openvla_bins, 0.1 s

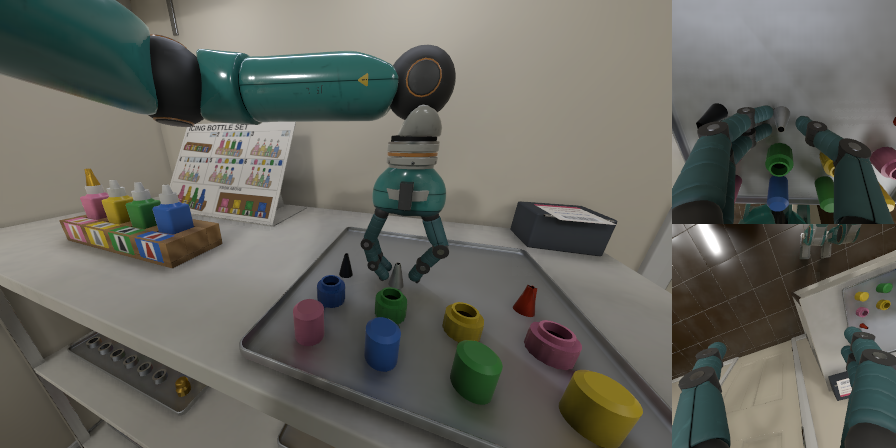R 429 -128 -117, 1 94 34, -78 -21 59, 126, tips 0 -75 146, 12 74 147, -12 74 147. L 94 66 330, 1 94 34, 93 12 -34, 25, tips 0 22 146, 12 -20 146, -12 -21 147. Base. Head 39 20. Camera 207, 0 -94 -34

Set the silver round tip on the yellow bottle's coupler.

128 128 128 128 128 128 255 128 128 128 128 128 128 128 128 128 128 130 129 128 128 128 33 128 126 128 128 130 128 128 130 128 128 128 128 128 128
